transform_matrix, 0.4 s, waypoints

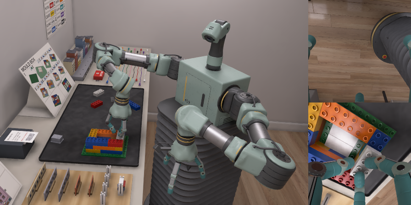R 407 -135 88, 6 -4 -100, -82 56 -7, 19, tips 0 -18 145, 16 9 144, -15 8 145. L 372 257 133, 0 0 -100, 0 -100 0, 142, tips 0 82 147, 71 -41 147, -71 -41 147. Base. Camera 926 828 843, -52 -71 -48, -83 55 8
right matrix: -0.562 -0.825 0.063 0.407 -0.827 0.561 -0.040 -0.135 -0.002 -0.074 -0.997 0.088; gripper: 0.019; thumb: 0.000 -0.018 0.145; index: 0.016 0.009 0.144; middle: -0.015 0.008 0.145
left matrix: 1.000 0.000 -0.002 0.372 0.000 -1.000 -0.001 0.257 -0.002 0.001 -1.000 0.133; gripper: 0.142; thumb: 0.000 0.082 0.147; index: 0.071 -0.041 0.147; middle: -0.071 -0.041 0.147
base: 0.000 0.000 0.000

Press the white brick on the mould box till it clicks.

right matrix: -0.562 -0.824 0.066 0.405 -0.827 0.560 -0.046 -0.135 0.001 -0.081 -0.997 0.059; gripper: 0.030; thumb: 0.000 -0.022 0.147; index: 0.020 0.012 0.146; middle: -0.021 0.012 0.147
left matrix: 1.000 0.000 -0.001 0.372 0.000 -1.000 -0.001 0.258 -0.001 0.001 -1.000 0.133
